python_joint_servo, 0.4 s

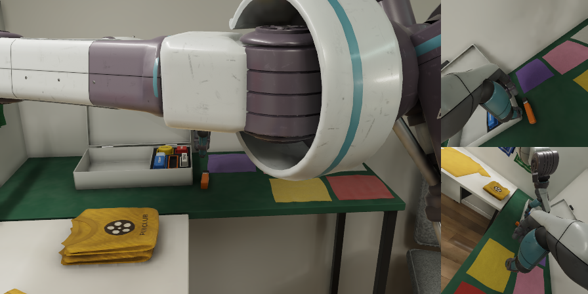R joints 92 69 -63 134 87 -60 -6, 520 -157 165, 0 0 -100, 38 93 0, 57, tips 21 19 153, 30 96 154, 6 96 155. L joints 119 47 -101 121 52 -59 61, 677 57 110, 0 0 -100, -91 42 0, 34, tips 21 -31 154, 30 -85 155, 6 -85 155. Torso joints 413. Base. Camera -345 500 519, 84 -41 -35, -44 -90 -1
right.servo_j([1.599, 1.201, -1.101, 2.345, 1.522, -1.056, -0.097])
right.gripper.move(0.057)
right.move_thumb(0.021, 0.019, 0.153)
right.move_index(0.030, 0.096, 0.154)
right.move_middle(0.006, 0.096, 0.155)
left.servo_j([2.078, 0.813, -1.759, 2.108, 0.907, -1.035, 1.069])
left.gripper.move(0.034)
left.move_thumb(0.021, -0.031, 0.154)
left.move_index(0.030, -0.085, 0.155)
left.move_middle(0.006, -0.085, 0.155)
torso.move(0.413)
base.move(0.000, 0.000, 0.000)

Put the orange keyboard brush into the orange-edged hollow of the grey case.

left.servo_j([2.079, 0.815, -1.759, 2.105, 0.933, -1.006, 1.016])
left.move_thumb(0.021, -0.030, 0.154)
left.move_index(0.030, -0.086, 0.155)
left.move_middle(0.006, -0.086, 0.155)
